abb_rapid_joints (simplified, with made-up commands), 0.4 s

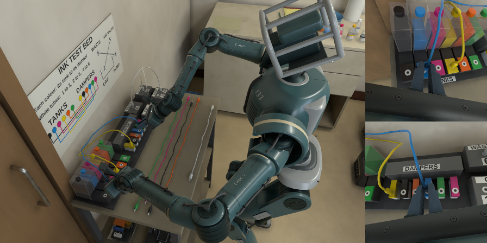R joints 103 2 -125 85 51 -50 99, 594 43 76, 71 12 -69, 17 -98 0, 10. L joints 91 68 -108 93 80 -28 12, 593 351 78, 67 -24 -70, -34 -94 0, 10. Torso joints 359. Base. Camera 142 836 986, 22 -67 -71, -96 -28 -3
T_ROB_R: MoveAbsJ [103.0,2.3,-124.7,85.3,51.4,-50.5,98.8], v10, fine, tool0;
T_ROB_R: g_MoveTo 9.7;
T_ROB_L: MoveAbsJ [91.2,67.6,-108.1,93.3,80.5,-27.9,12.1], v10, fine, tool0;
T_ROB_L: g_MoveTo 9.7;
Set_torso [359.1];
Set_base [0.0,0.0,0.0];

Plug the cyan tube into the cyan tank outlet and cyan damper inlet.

T_ROB_R: MoveAbsJ [101.3,2.0,-125.0,84.6,49.6,-50.4,99.7], v40, fine, tool0;
T_ROB_R: g_MoveTo 0.0;
T_ROB_L: MoveAbsJ [89.6,67.1,-108.3,92.4,79.7,-26.2,12.4], v40, fine, tool0;
T_ROB_L: g_MoveTo 0.0;
Set_base [-0.2,0.1,0.0];
